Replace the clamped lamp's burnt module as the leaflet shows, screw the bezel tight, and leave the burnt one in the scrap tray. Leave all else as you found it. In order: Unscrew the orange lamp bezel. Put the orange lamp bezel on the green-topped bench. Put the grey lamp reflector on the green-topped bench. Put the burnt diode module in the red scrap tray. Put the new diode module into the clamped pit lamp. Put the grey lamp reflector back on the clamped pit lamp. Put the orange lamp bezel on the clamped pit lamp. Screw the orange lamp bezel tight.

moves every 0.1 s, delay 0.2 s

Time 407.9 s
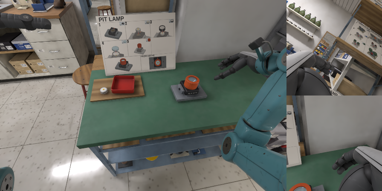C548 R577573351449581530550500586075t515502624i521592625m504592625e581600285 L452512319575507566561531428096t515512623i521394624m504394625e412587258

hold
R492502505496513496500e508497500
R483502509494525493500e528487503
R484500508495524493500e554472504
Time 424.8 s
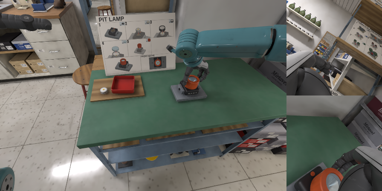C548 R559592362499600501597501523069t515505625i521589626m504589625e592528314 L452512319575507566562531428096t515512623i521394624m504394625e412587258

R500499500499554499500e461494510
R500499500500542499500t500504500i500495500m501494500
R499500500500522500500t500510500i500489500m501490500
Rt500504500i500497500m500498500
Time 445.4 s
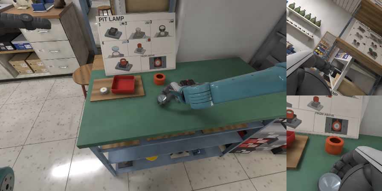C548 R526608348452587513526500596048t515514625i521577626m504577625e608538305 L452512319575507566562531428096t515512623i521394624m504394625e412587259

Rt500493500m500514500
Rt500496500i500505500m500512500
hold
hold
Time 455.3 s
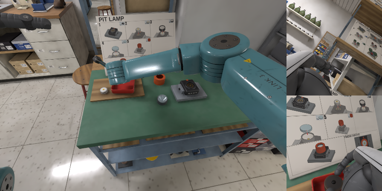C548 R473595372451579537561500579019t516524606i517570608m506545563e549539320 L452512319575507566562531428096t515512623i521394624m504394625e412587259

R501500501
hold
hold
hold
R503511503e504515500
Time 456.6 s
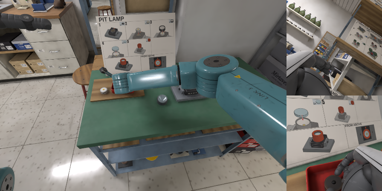C548 R475607374451579537561500580018t516524606i517570608m506544567e551551319 L452512319575507566562531428096t515512623i521394624m504394625e412587258

Rt500497500i500503500
Rt500496500i500504500m500500503
Rm500500505
Rm500500505
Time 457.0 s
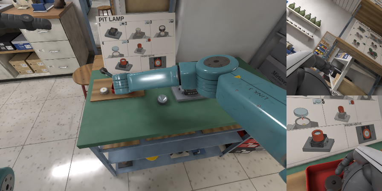C548 R475607374451579537561500580021t516522606i517572608m506544567e551552319 L452512319575507566562531428096t515512623i521394624m504394625e412587258

Rm500500504
hold
R500499500m500500502
R500495500
R500489500
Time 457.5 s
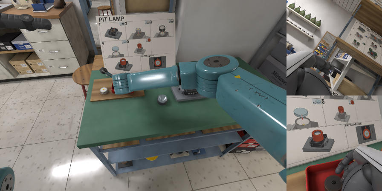C548 R475607374451579537561500580025t516519606i517575608m506544573e551551319 L452512319575507566562531428096t515512623i521394624m504394625e412587258

R500483500
R500478500
R500475500e503484502
R500475500
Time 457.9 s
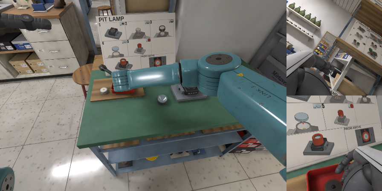C548 R475602374451579537561500579025t516519606i517575608m506544574e552548319 L452512319575507566562531428096t515512623i521394624m504394625e412587258

R500484500
R500495500
R500499501
hold
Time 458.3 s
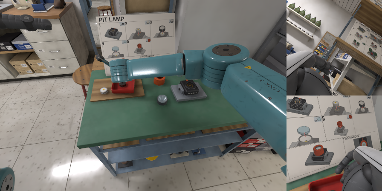C548 R475594374451579537561500580025t516519606i517575608m506544574e552544320 L452512320575506566562531428096t515512623i521394624m504394625e412588258

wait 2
Rt500500501i499501502m500500501
Rt501496509i499507510m499501512
Rt503486516i501519516m498509532
Rt499475516i502523514m498538547
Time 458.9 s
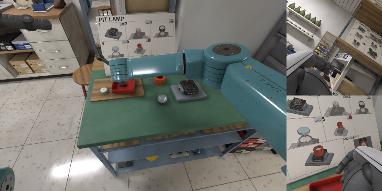C548 R475594374451579537561500580025t517519607i516575609m506544575e553544320 L452512320575507566562531428096t515512623i521394624m504394625e412588258

Rt498474508i504519506m498559538
Rt498483501i504509501m500553519
Rt499492499i503506499m500529503
Rt499496499m500511499
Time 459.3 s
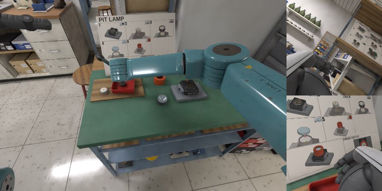C548 R475594374451579537561500580085t516493624i518601625m504586625e553544320 L452512320575507566562531428096t515512623i521394624m504394625e412588258

hold
hold
hold
hold
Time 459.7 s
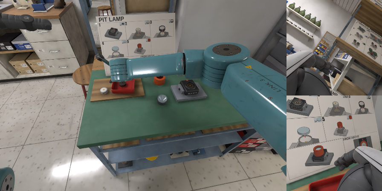C548 R475594374451579537561500580096t515488623i521605624m504606625e553544320 L452512320575507566562531428096t515512623i521394624m504394625e412588258

hold
R493500497497492496500t500511501i500491501m500494500
R487499493495485492500t500516501i500485501m500488500
R485498492494481489500t500516501i500486501m500488500
R486499493494480488500t500513500i501488500m500488500
R488500495495480488500t500507500i500489500m500488500e493489500
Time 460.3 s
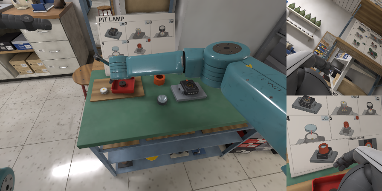C548 R471594372453584527549500587081t515499624i521594625m504598625e551542320 L452512320575507566562531428096t515512623i521394624m504394625e412588258

R488500495496480488500t500506500i500496500m500488500
R488501494497480488500t500506500i500495500m500495500
R488501494498480487500t500501500i501500500
R489502494499480487500t500504500i500496500m500501500
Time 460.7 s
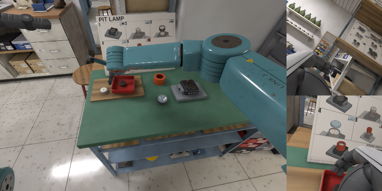C548 R467594369462592510524500597061t515509624i521583625m504585625e549539320 L452512319575507566562531428096t515512623i521394624m504394625e412587259

R488502494500479487500t500501500i500498500m500498500
R488504494501479487500t500503500m500499500
R487505493502480487500t500507500i500496500m500497500
R486508492503481488500t500501500i500499500m500499500e481498494
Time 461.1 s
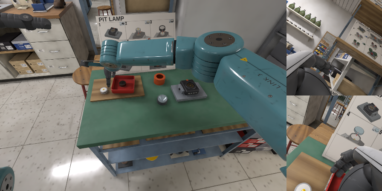C548 R462595366482598499490500600054t515513624i521580626m504583625e542537318 L452512319575507566562531428096t515512623i521394624m504394625e412587259

R487509492503482489500t500499500i500501500m500498500
R492506494502489493500
R497503498
hold
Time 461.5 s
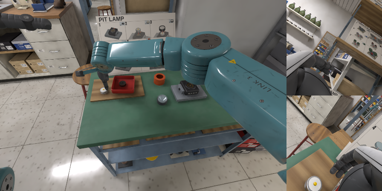C548 R457598363499600500464500593051t515514624i521580626m504581625e535538316 L452512319575506566562531428096t515512623i521394624m504394625e412587258

hold
R494507499
R489515498e489518495
R491519498e491524495
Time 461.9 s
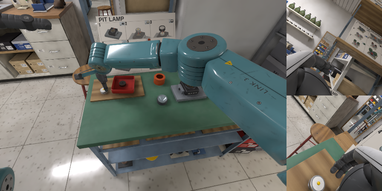C548 R457599362500600500463500593052t515514624i521581626m504581625e534538315 L452512319575507566562531428096t515512623i521394624m504394625e412587258

R496517500e497520496
R499509500e499511498
hold
R500500500
